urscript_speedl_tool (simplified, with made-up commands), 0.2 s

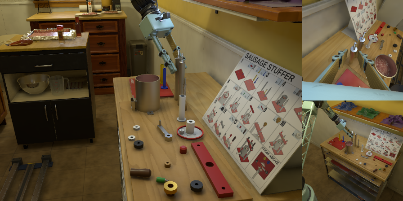R 107 346 1129, 42 74 -52, -77 0 -64, 46. Base. Camera 1378, 0 41 91, 100 1 0

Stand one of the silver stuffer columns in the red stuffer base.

speedl(in_tool([0.001, 0.004, -0.004, -0.01, 0.00, 0.00]), a=5)
rq_move(247)
set_base([0.000, 0.000, 0.00])
